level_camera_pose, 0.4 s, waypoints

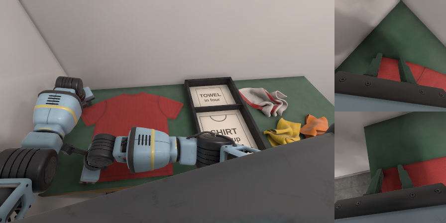R -298 575 167, -57 82 -6, -9 1 100, 36. L -403 572 483, -24 91 34, 81 0 59, 40. Base. Head -15 52. Camera 1399, 0 79 61, 100 0 0
R426644292443582494491501600036 L399643371476591534581500559040 B500500500 E500500

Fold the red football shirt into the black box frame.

R426645292 L399644371
